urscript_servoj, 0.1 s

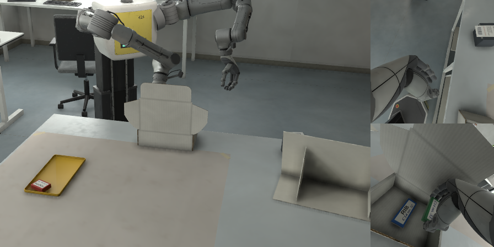R joints 98 37 -106 101 -112 82 -47, 583 -116 129, 0 -1 -100, 71 -70 0, 70, tips 12 8 134, 25 95 135, 7 95 135, -11 95 131. L joints 91 75 -98 108 -95 61 -34, 592 251 200, 25 -58 -78, -12 -82 56, 24, tips 15 -30 134, 25 -71 136, 6 -71 135, -11 -71 131. Torso joints 846. Base. Camera 2143 -1066 975, -74 52 -44, 56 83 3
servoj([1.7190, 0.6537, -1.8534, 1.7710, -1.9509, 1.4370, -0.8143]) # right
rq_move(83) # right
set_thumb([0.012, 0.008, 0.134]) # right
set_index([0.025, 0.095, 0.135]) # right
set_middle([0.007, 0.095, 0.135]) # right
set_ring([-0.011, 0.095, 0.131]) # right
servoj([1.5824, 1.3023, -1.7090, 1.8781, -1.6602, 1.0671, -0.5867]) # left
rq_move(196) # left
set_thumb([0.015, -0.030, 0.134]) # left
set_index([0.025, -0.071, 0.136]) # left
set_middle([0.006, -0.071, 0.135]) # left
set_ring([-0.011, -0.071, 0.131]) # left
set_torso([0.846])
set_base([0.000, 0.000, 0.0000])

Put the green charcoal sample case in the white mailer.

servoj([1.7023, 0.6481, -1.8637, 1.7768, -1.9765, 1.4239, -0.8086]) # right
rq_move(119) # right
set_thumb([0.011, 0.026, 0.133]) # right
set_index([0.025, 0.085, 0.135]) # right
set_middle([0.006, 0.088, 0.134]) # right
set_ring([-0.011, 0.092, 0.131]) # right
set_middle([0.006, -0.070, 0.135]) # left
set_ring([-0.011, -0.072, 0.131]) # left
set_base([0.000, 0.000, -0.0004])
